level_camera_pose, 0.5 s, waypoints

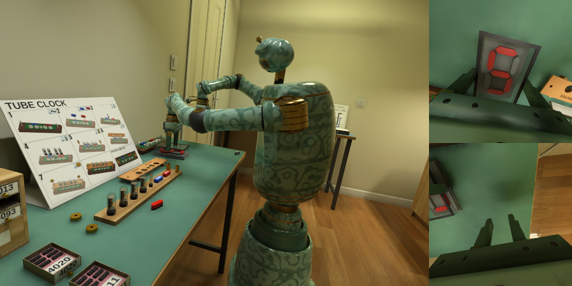R -55 242 1304, -1 100 -1, 15 1 99, 34. L -174 316 1129, 0 100 0, -15 0 -99, 98. Base. Camera 365, 3 24 97, 99 -11 0
R486561576499600499515501599034 L457579532500600500485500401098 B500500500

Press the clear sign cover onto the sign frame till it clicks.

L456583532500600499484499401092
